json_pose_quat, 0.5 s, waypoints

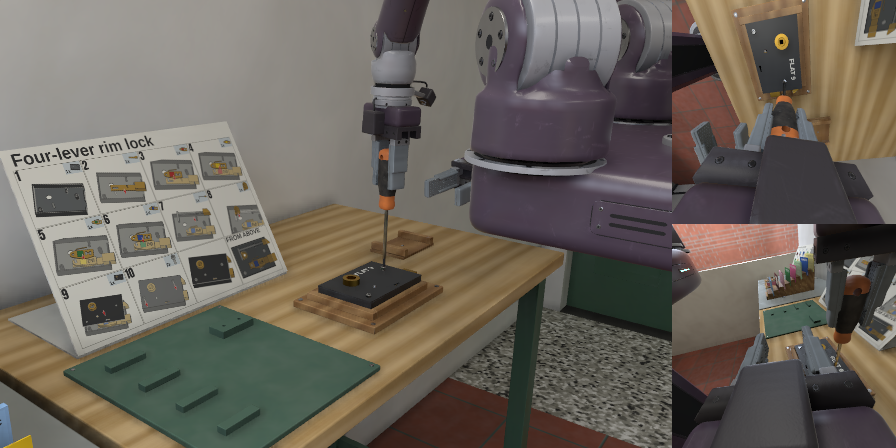R 309 -118 179, 17 98 -11, 99 -17 3, 50. L 408 -101 187, 0 1 -100, 94 -34 0, 32. Base. Camera -158 789 424, 58 -76 -29, -79 -61 1
{"right": {"position": [0.309, -0.118, 0.179], "rotation": [0.421, -0.563, -0.488, -0.517], "gripper": 0.050}, "left": {"position": [0.408, -0.101, 0.187], "rotation": [0.005, -0.818, -0.575, -0.004], "gripper": 0.032}, "base": [0.000, 0.000, 0.000]}

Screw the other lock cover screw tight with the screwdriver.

{"left": {"position": [0.408, -0.099, 0.183], "rotation": [0.005, -0.999, -0.054, 0.003], "gripper": 0.022}}
